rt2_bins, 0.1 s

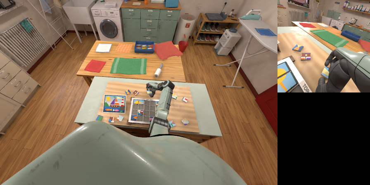R 549 403 48, -31 13 -94, 42 91 -1, 28, tips 22 23 129, 22 89 131, 8 52 89, -13 48 79. Base. Head 46 55. Camera 80 52 892, 39 41 -82, 72 -69 0

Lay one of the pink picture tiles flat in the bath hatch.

0 135 131 126 128 129 118 192 128 128 128 128 128 128 128 128 128 128 128 128 128 128 128 128 128
